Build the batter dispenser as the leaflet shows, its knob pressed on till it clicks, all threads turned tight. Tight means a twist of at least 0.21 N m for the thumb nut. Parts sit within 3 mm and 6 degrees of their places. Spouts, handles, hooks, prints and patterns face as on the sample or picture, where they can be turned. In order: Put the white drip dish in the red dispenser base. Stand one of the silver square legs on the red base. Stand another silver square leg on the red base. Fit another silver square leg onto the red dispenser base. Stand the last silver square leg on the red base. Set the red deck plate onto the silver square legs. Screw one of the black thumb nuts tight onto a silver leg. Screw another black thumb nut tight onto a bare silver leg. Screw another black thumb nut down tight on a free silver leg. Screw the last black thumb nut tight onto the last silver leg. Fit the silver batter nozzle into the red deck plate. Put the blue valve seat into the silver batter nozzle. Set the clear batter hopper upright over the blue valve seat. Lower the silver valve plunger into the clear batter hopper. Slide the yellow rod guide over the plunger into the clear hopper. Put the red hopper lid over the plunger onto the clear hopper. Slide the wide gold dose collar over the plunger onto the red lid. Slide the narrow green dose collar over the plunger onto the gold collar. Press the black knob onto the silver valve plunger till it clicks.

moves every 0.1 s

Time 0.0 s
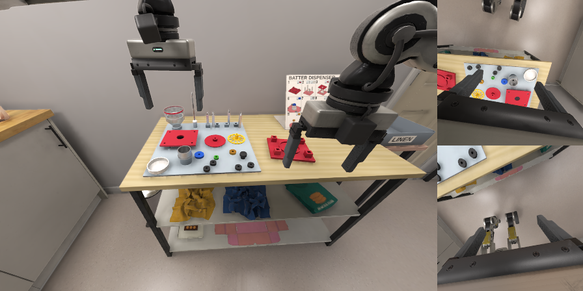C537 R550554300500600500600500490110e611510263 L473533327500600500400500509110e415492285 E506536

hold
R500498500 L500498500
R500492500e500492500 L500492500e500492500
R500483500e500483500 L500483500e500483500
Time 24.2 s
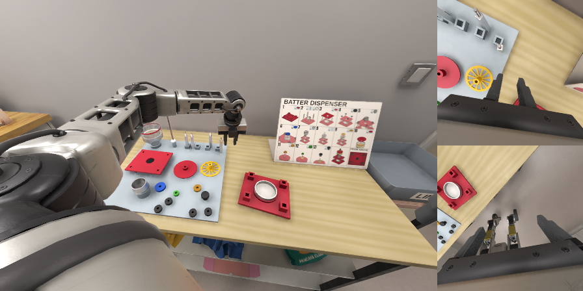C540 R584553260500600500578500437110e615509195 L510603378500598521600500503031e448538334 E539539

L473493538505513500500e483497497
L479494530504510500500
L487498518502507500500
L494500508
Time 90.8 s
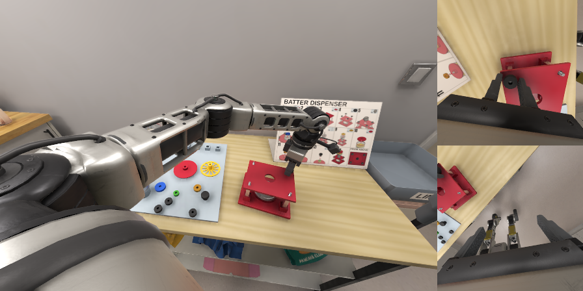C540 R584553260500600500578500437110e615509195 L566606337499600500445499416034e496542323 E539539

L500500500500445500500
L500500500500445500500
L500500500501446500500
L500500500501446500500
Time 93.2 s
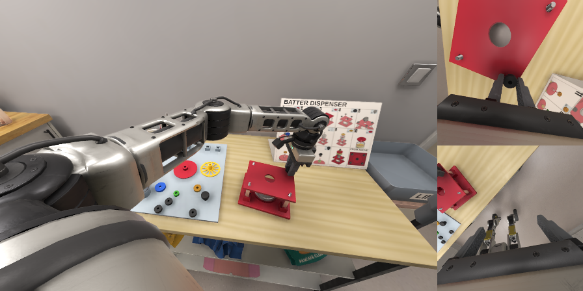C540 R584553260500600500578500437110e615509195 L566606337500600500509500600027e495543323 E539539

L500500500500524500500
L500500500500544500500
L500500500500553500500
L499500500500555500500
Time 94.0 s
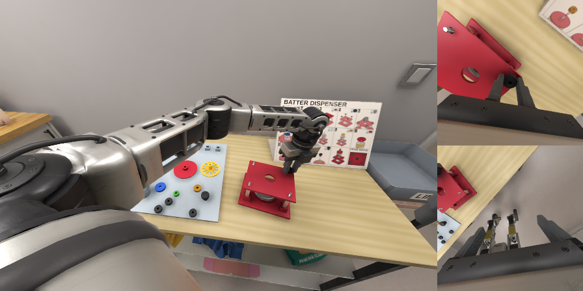C540 R584553260500600500578500437110e615509195 L566606336500600500600500509027e495543323 E539539

L499500500500555500500
L500500501500555500500
L500500501501555500500
L500500500501555500500
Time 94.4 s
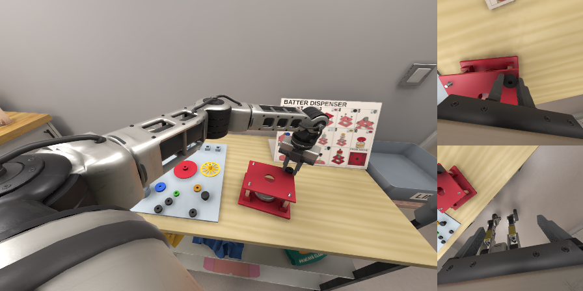C540 R584553260500600500578500437110e615509195 L566606336500600499580499440027e495542324 E539539

L500500501501555500500
L500500501500555500500
L500500501500555500500
L500500500501555500500
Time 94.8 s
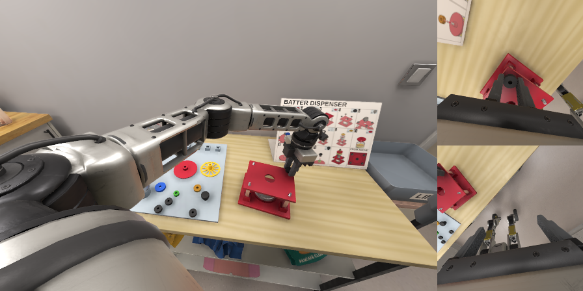C540 R584553260500600500578500437110e615509195 L565606337500600499498499400027e495542323 E539539

L501500500501555500500
L501500500500555500500
L500500500500554499500
L500500500500554499500
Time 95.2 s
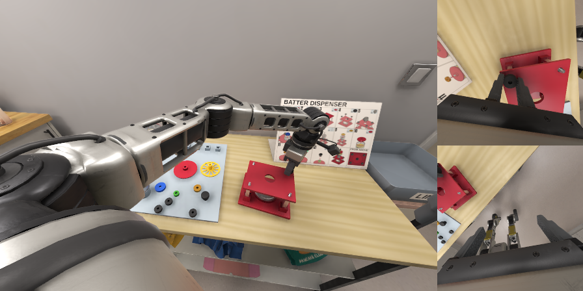C540 R584553260500600500578500437110e615509195 L565606337500600500425500434027e495542323 E539539

L501500500500555500500
L501500500500555500500
L500500500500555499500
L500500500500555499500
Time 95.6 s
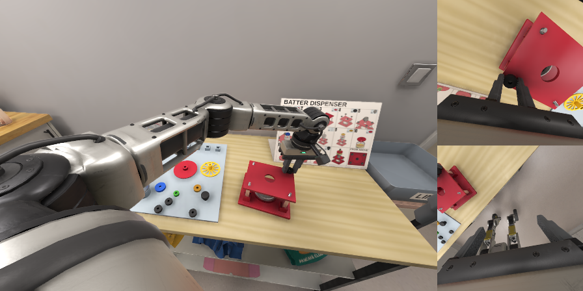C540 R584553260500600500578500437110e615509195 L565606337500600500401500511027e495541323 E539539

L500500500500555500500
L500500499500555500500
L500500499500555500500
L500500500500551500500
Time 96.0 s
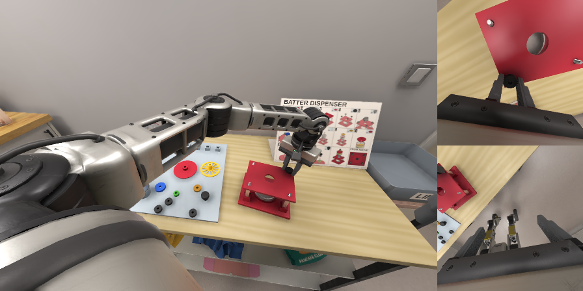C540 R584553260500600500578500437110e615509195 L565606337500600501442499581027e495541324 E539539

L500500500499532500500
hold
hold
L500500499500500500500
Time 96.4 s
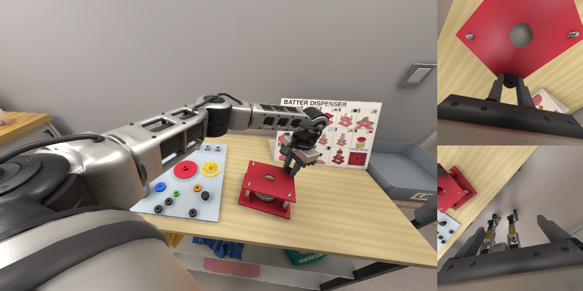C540 R584553260500600500578500437110e615509195 L566606337500600500467500594027e495541324 E539539

hold
L500500500500500500510
L500500500499500500507
hold
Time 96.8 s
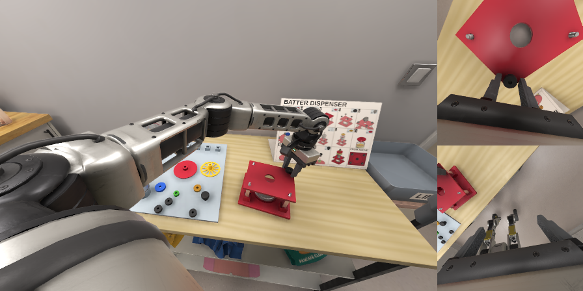C540 R584553260500600500578500437110e615509195 L566606337500600500467500594034e495541324 E539539

L500500500500500500500
L500500500500496500500
L500500500500477500500
L500500500500456500500
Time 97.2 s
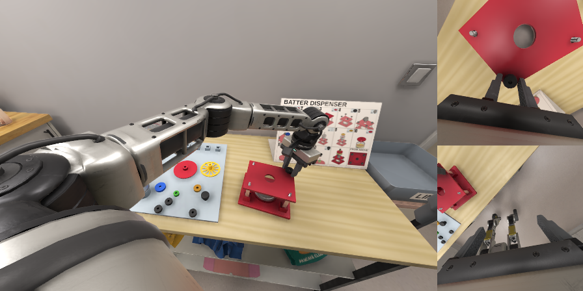C540 R584553260500600500578500437110e615509195 L566606337500600500453500588034e495541324 E539539

L500500500500447500500
L500500500500446500500
L500500500500445500500
L500500500500445500500
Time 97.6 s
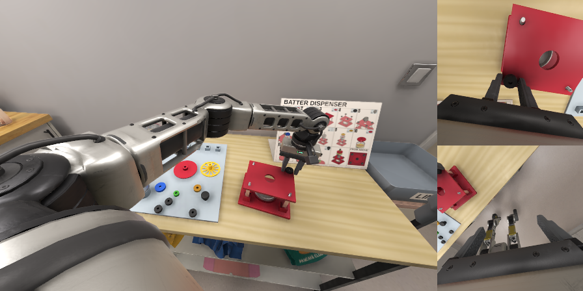C540 R584553260500600500578500437110e615509195 L566606337500600500403500526034e495541323 E539539

L500500500500445500500
L500500500500445500500
L500500500500445500500
L500500500500446500500
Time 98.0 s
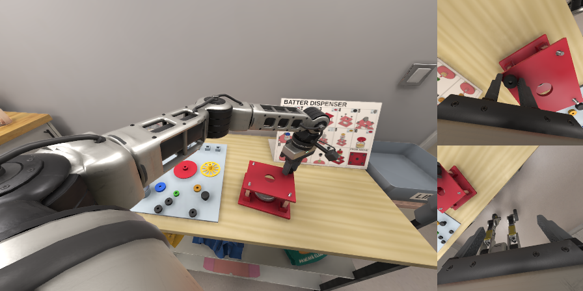C540 R584553260500600500578500437110e615509195 L566606337499600500416500445034e496542323 E539539

L500500500500446500500
L500500500500445499500
L500500500500445499500
L500500500500445500500
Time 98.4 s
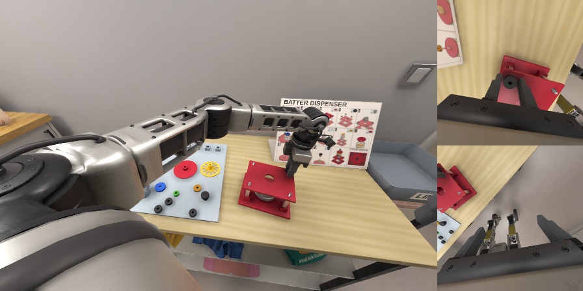C540 R584553260500600500578500437110e615509195 L566606337500600500484500401034e495542323 E539539

L500500500500445500500
L500500500500445500500
L500500500500445500500
L500500500500446500500
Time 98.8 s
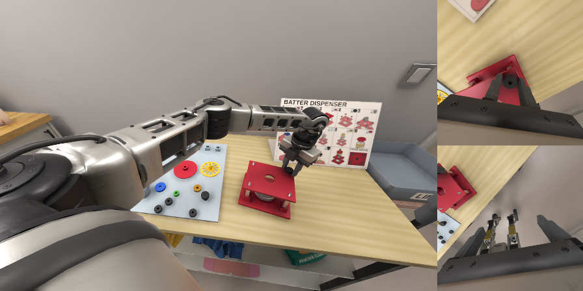C540 R584553260500600500578500437110e615509195 L566606337500600500563500422034e495543323 E539539

L500500500500446500500
L500500500500445500500
L500500500500445500500e500498500
L500500500500445500500
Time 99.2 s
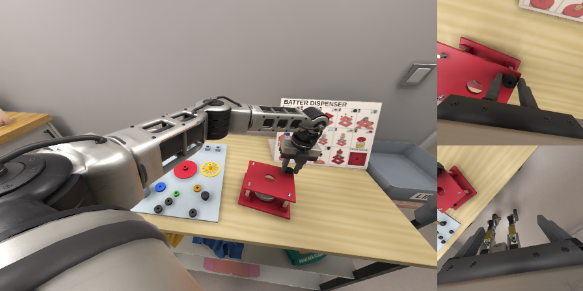C540 R584553260500600500578500437110e615509195 L566606337500600500600500494034e495543323 E539539

L500500500500445500500
L500500500500445500500
L500500500500446500500
L500500500500446500500
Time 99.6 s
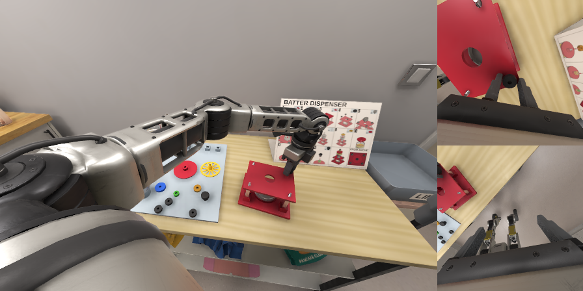C540 R584554260500600500578500437110e615509195 L566606337500600500572500570034e495543323 E539539

L500500500500445500500
L500500500500449500500
L500500500500468500500
hold
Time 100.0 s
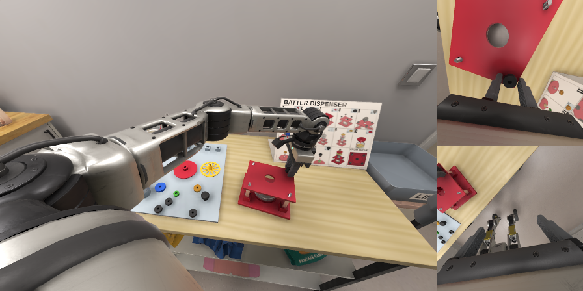C540 R584554260500600500578500437110e615509195 L566606337500600500511500599034e495544323 E539539

hold
L500500499500500500482
hold
hold
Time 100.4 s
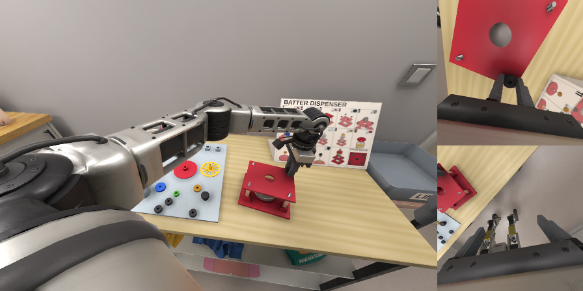C540 R584554260500600500578500437110e615509195 L566606336500600501509499600026e495544323 E539539

hold
L499500501500504500500
L499500501500524500500
L500500500500544500500
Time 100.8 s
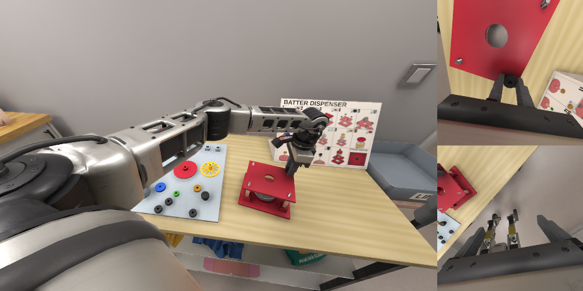C540 R584554260500600500578500437110e615509195 L566606336500600500525500597026e495544323 E539539

L500500500500553500500
L500500500500554500500
L500500500500554500500
L500500501500555500500
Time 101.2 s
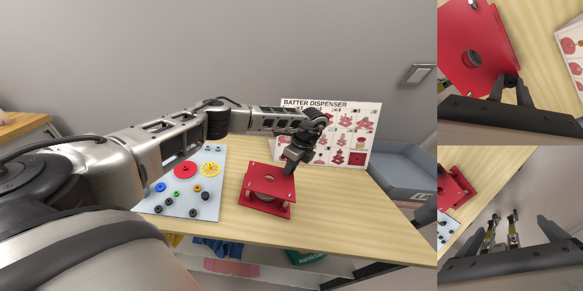C540 R584554260500600500578500437110e615509195 L566606336500600500587500549026e495543323 E539539

L500500501500555500500
L500500500500555500500
L500500500501555500500
L500500500501555500500
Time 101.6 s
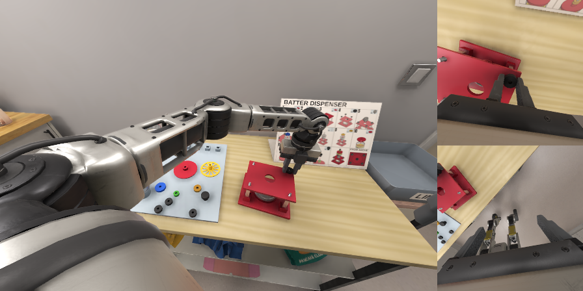C540 R584554260500600500578500437110e615509195 L566606336500600500595500467026e495543323 E539539

L500500501500555500500
L500500501500555500500
L500500500500555500500
L500500500500555500500
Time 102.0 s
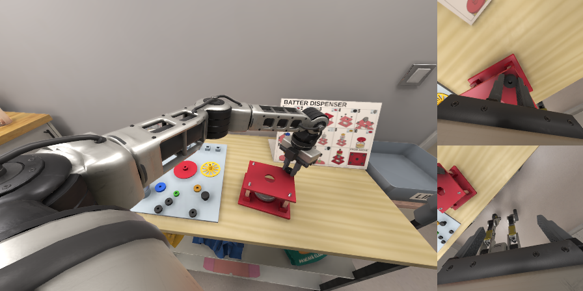C540 R584554260500600500578500437110e615509195 L565606336500600500539500408026e495542323 E539539

L501500500500555500500
L501500500500555500500
L500500500500555500500
L500500500500554500500
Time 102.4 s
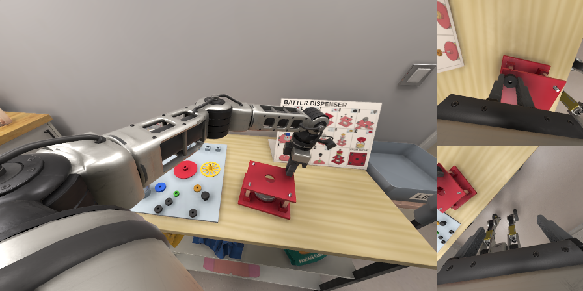C540 R584554260500600500578500437110e615509195 L566607337500600500468500405026e495542323 E539539

L500500500500554500500
L500500500500555500500
L500500500500555500500
L500500500500555500500
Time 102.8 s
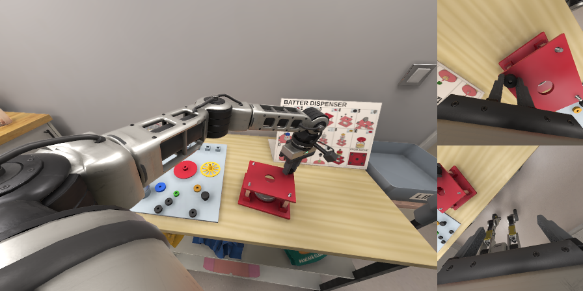C540 R584554260500600500578500437110e615509195 L565607337500600500405500470026e495542323 E539539

L500500500500555500500
L500500500500555500500
L500500500500555500500
L500500500500555500500
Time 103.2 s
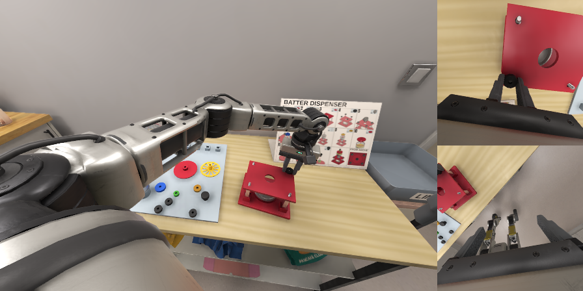C540 R584554260500600500578500437110e615509195 L566607337500600500409500541026e495541323 E539539

L500500500500555500500
L500500500500551500500
L500500500500531500500
L500500500500511500500
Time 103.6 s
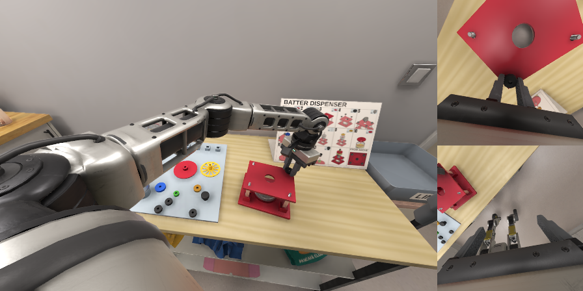C540 R584554260500600500578500437110e615509195 L566607337500600500465500594026e495541323 E539539

hold
hold
L500500500500500500510
L500500500500500500508
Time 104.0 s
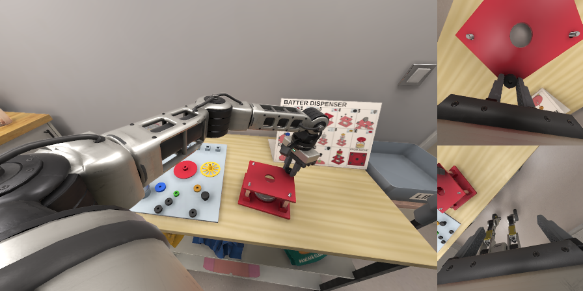C540 R584554260500600500578500437110e615509195 L566607337500600500467500594036e495541323 E539539

hold
hold
L500500500500496500500
L500500500500478500500
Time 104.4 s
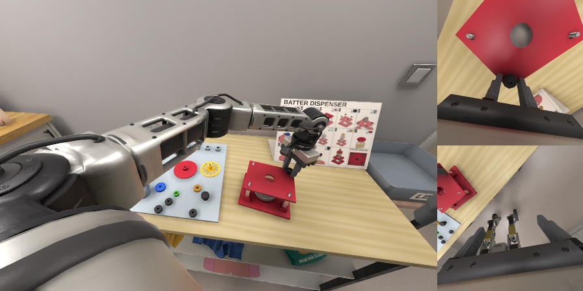C540 R584554260500600500578500437110e615509195 L566607337500600500465500594034e495541323 E539539

L500500500500459500500
L500500500500451500500
L500500500500449500500
L499500500500449500500
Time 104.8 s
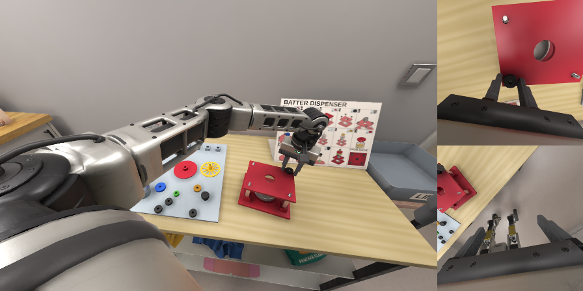C540 R584554260500600500578500437110e615509195 L566607337500600500413500550034e495541323 E539539

L499500500500449500500
L500500500500449500500
L500500499500449500500
L500500499500449500500
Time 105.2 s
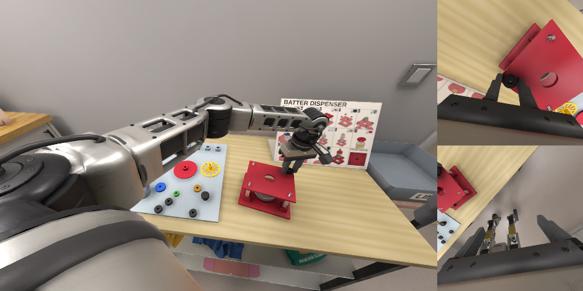C540 R584554260500600500578500437110e615509195 L565607336500600500403500475034e495542323 E539539

L500500500500449500500
L500500500500449500500
L500500500500449500500
L500500500500449500500
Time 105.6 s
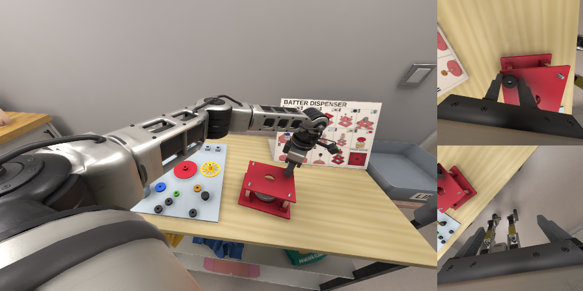C540 R584554260500600500578500437110e615509195 L565607336500600500449500414034e495542323 E539539

L500500501500449500500
L500500501500449500500
L500500500500449500500
L500500500500449500500
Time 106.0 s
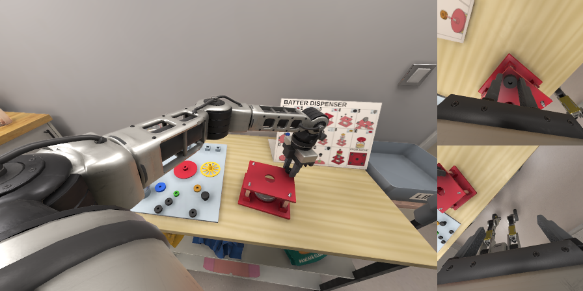C540 R584554260500600500578500437110e615509195 L565607337500600499524499403034e495543323 E539539

L500500500501450500500
L500500500501449500500
L500500500500449500500
L500500500500449500500
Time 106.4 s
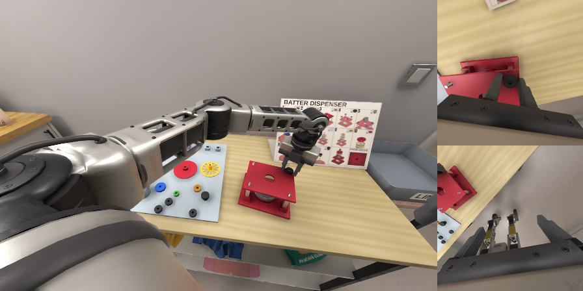C540 R584554260500600500578500437110e615509195 L565607337500600500585500448034e495543323 E539539

L500500500500449500500
L500500499500449500500e500497501
L500501500500449500500
L501500500500449500500
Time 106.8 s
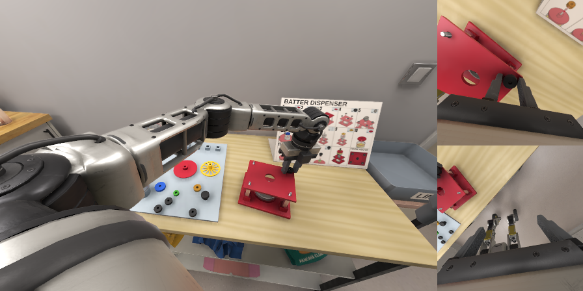C540 R584553260500600500578500437110e615509195 L566606337500600500597500523034e495542324 E539539

L500499500500449500500
L500500500500449500500
L500500500500453500500
L500500500500471500500
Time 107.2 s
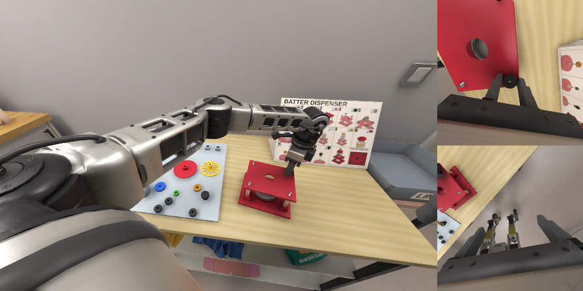C540 R584553260500600500578500437110e615509195 L566606337500600500555500583034e495542323 E539539

L500500500500490500500
hold
L500500500500500500483
hold
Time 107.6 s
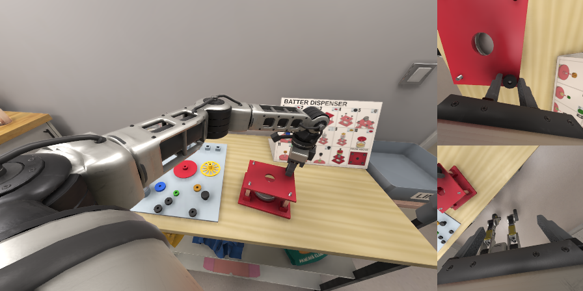C540 R584553260500600500578500437110e615509195 L566606337500600500547500588025e495542323 E539539

hold
hold
L500500500500504500500
L500500500500523500500
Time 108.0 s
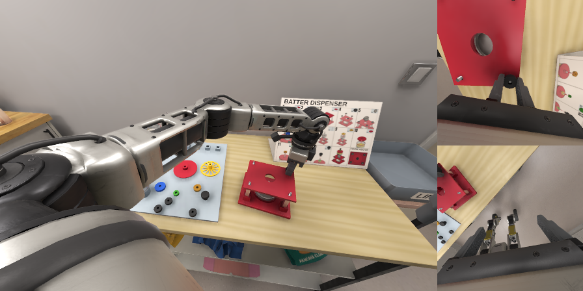C540 R584553260500600500578500437110e615509195 L566606337500600500554500584025e495542323 E539539

L500500500500544500500
L500500500500553500500
L500500500500554500500
L500500500500554500500
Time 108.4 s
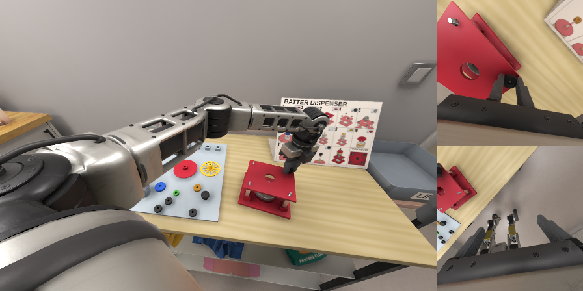C540 R584553260500600500578500437110e615509195 L566606337500600500595500531025e495542323 E539539

L500500500500550500500
L500500500500531500500
L500500500500511500500
hold
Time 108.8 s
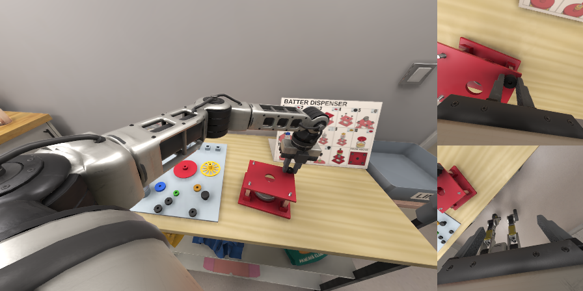C540 R584553260500600500578500437110e615509195 L566606337500600500599500483025e495542324 E539539

hold
L500500500500523500500
L500500500500546500500
L500500500500553500500
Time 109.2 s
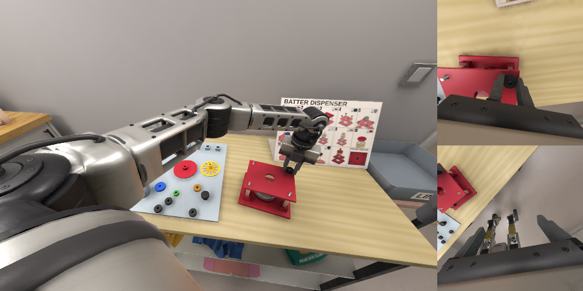C540 R584553260500600500578500437110e615509195 L566606337500600500587500451025e495542324 E539539

L500500500500554500500
L500500500500554500500
L500500500500550500500
L500500500500531500500
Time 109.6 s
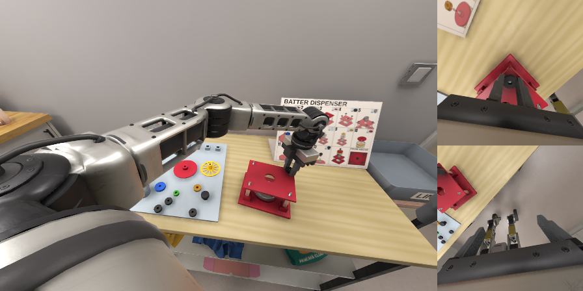C540 R584553260500600500578500437110e615509195 L566606337500600500521499402025e495541324 E539539

L500500500500511500500
hold
hold
L500500500500523500500
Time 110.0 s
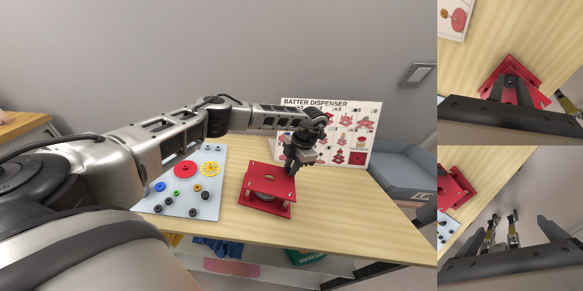C540 R584553260500600500578500437110e615509195 L566606337500600499512499401025e495541324 E539539

L500500500500546500500
L500500500501553500500
L500500500501554500500
L500500500500554500500
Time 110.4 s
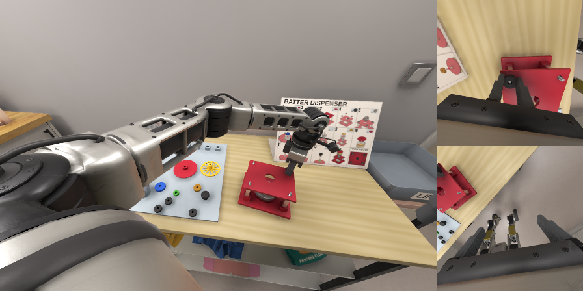C540 R584553260500600500578500437110e615509195 L566606336500600500436500423025e495541324 E539539

L500500500500550500500
L500500500500532500500
hold
hold
